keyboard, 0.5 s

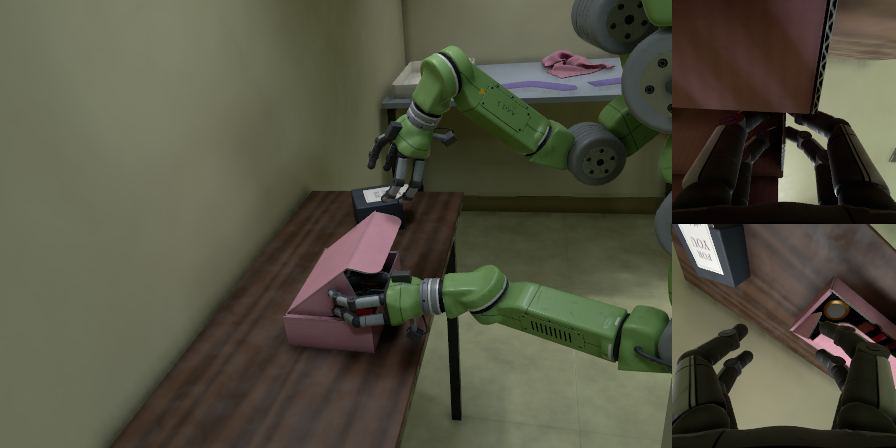R 48 461 1120, -46 85 27, 19 39 -90, 79, tips 18 -48 146, 18 48 147, -18 47 147, -18 -48 147. L -65 573 882, -96 9 26, -26 4 -97, 0, tips 18 6 146, 18 -6 145, -18 -6 146, -18 6 145. Base. Camera 673, -5 44 90, 99 12 0

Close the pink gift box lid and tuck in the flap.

R> a18 f3 s40 q14 l15
